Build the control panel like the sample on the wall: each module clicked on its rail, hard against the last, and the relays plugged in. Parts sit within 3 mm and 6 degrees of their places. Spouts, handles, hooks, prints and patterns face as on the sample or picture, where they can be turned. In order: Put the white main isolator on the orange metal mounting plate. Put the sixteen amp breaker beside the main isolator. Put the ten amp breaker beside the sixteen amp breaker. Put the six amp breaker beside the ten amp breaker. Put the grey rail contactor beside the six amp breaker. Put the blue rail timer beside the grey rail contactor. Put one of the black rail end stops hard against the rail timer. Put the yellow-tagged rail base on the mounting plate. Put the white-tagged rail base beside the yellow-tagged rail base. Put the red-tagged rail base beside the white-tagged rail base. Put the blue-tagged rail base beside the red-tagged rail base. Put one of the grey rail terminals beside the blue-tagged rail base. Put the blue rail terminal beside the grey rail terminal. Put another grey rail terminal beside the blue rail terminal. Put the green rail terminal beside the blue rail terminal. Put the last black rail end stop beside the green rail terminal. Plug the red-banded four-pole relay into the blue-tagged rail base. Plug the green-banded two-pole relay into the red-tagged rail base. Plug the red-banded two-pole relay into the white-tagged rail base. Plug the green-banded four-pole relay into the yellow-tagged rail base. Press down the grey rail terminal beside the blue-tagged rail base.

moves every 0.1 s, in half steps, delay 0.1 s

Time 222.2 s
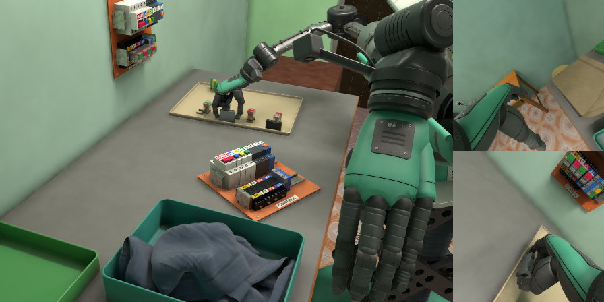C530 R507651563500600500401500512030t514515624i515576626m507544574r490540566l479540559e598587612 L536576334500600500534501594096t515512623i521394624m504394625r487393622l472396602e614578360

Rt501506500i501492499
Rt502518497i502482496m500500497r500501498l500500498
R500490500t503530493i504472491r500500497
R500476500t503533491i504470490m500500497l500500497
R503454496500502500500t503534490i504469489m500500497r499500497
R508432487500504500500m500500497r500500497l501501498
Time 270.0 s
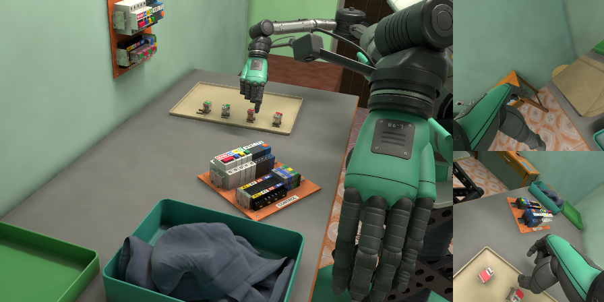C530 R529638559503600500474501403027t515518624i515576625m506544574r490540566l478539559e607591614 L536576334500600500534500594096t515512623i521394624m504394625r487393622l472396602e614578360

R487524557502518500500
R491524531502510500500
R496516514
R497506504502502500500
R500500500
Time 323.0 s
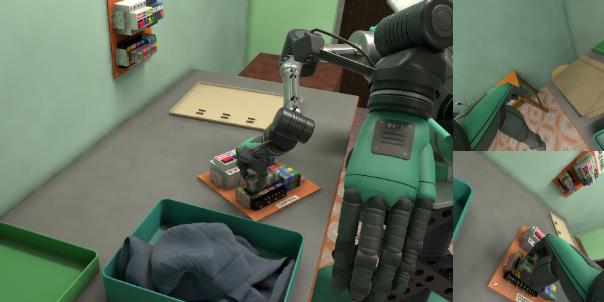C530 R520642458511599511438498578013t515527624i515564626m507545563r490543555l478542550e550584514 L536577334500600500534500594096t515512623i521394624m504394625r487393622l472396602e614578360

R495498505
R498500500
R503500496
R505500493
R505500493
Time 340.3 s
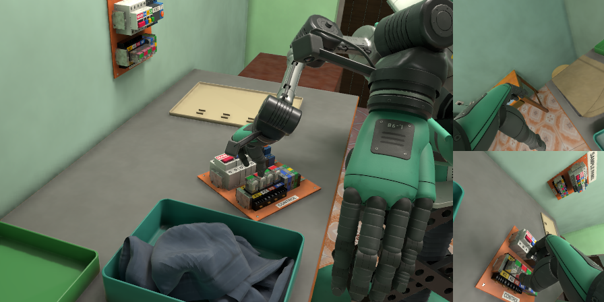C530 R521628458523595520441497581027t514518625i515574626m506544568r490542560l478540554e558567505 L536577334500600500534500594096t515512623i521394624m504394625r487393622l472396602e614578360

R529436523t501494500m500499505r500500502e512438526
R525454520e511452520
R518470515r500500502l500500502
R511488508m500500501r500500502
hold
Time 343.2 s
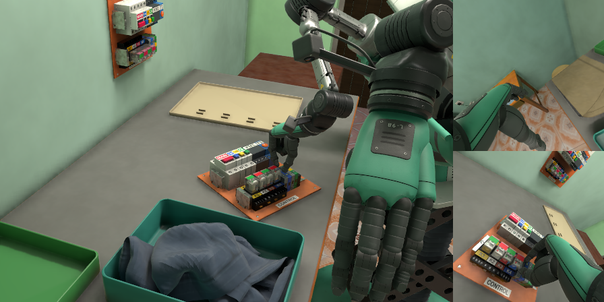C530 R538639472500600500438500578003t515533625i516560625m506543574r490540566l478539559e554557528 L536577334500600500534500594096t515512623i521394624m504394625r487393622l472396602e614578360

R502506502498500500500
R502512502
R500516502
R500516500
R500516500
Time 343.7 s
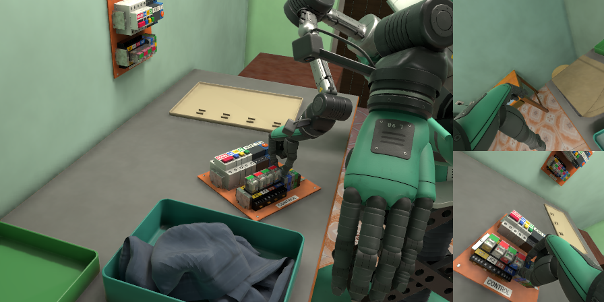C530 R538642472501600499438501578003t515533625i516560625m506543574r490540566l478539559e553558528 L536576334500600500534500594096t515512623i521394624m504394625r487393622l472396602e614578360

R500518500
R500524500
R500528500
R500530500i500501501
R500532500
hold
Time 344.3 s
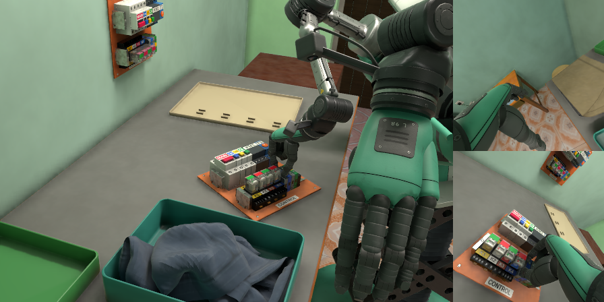C530 R538642472499600499438500578003t515533624i516560625m506543574r490540566l478539559e553559528 L537576334500600499534501594096t515512623i521394624m504394625r487393622l472396602e614578360

hold
R500520500t500497500i499505500
R500508500t501490500i499512500
R500498500t501482500i499519500
R500490500t501473500i499527500
R502488502t500476499i500528498
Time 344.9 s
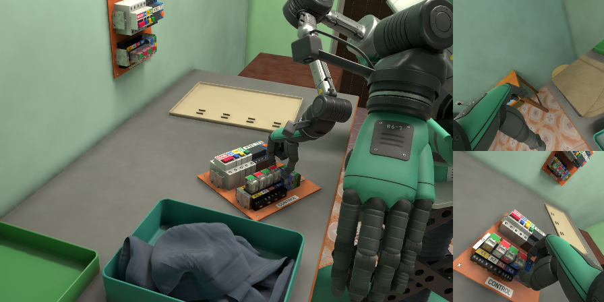C530 R538642472501600499438501578027t516518624i515577625m506543574r490540566l478539559e553558528 L536577334500600500534500594096t515512623i521394624m504394625r487393622l472396602e614578360

R502490500t499490500i500510500
R500494500t499500500i500498500
hold
hold
hold
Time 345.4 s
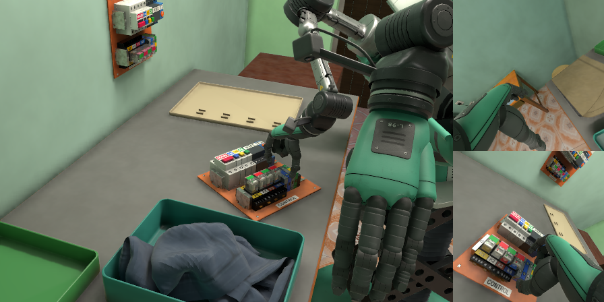C530 R538640472500600499438501578039t515510624i515584625m506543574r490540566l478539559e554558529 L536576334500600500534501594096t515512623i521394624m504394625r487393622l472396602e614578360

Ri500499501
hold
R500498500
R500484500
R500464500e509480507
R502438500e516466513
R505416497
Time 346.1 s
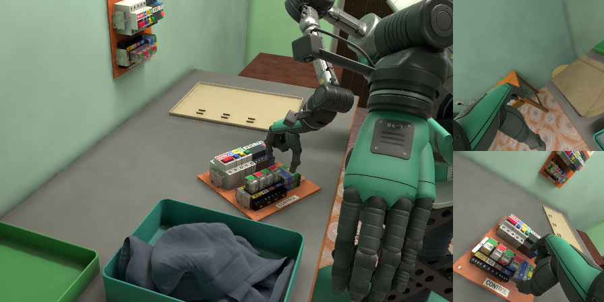C530 R538633472500600499438501578039t515510624i515583626m506543574r490540566l478539559e555554530 L536576334500600500534500594096t515512623i521394624m504394625r487393622l472396602e614578360

R512410486
R520416475
R522438473e527466480
R517462480e532464479
R510482489e520478487
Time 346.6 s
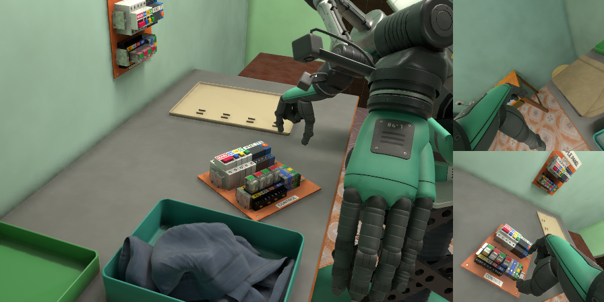C530 R543614467500600499438501578039t515510624i515583626m506543574r490540566l478539559e562544528 L536577334500600500534500594096t515512623i521394624m504394625r487393622l472396602e614578360

R503494496
hold
hold
hold
hold
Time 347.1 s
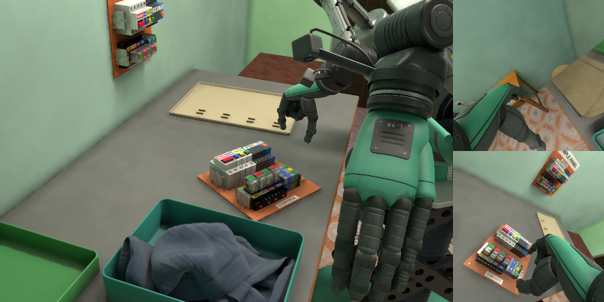C530 R543613466501600499438501578039t515510624i515583626m506543574r490540566l478539559e563544528 L536576334500600500534500594096t515512623i521394624m504394625r487393622l472396602e614578360

hold
hold
hold
hold
hold
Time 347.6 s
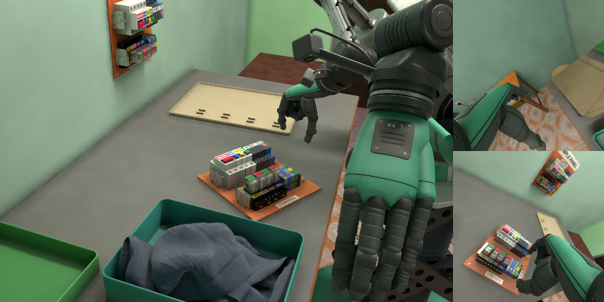C530 R543613466501600499438501578039t515510624i515583626m506543574r490540566l478539559e563544528 L536576334500600500534500594096t515512623i521394624m504394625r487393622l472396602e614578360

hold
hold
hold
hold
hold
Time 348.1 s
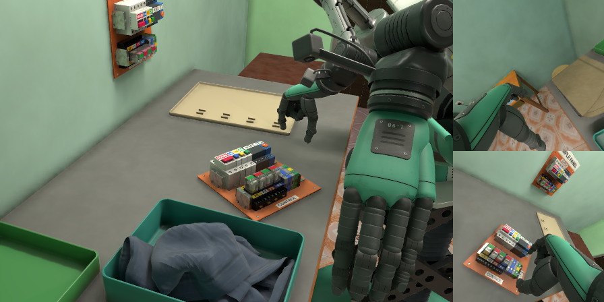C530 R543613466501600499438501578039t515510624i515583626m506543574r490540566l478539559e563544528 L536576334500600500534500594096t515512623i521394624m504394625r487393622l472396602e614578360

done
